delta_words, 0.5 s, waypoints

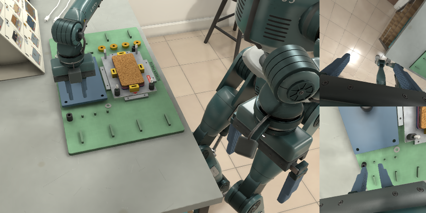R -210 748 812, 1 100 0, 96 -1 29, 28. L 184 523 389, 0 100 0, -58 0 81, 110. Base. Camera 842, 2 70 72, 100 -3 0

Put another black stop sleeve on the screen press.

R left 30 down 39 near 23 tipaway 0 L right 0 tipaway 0
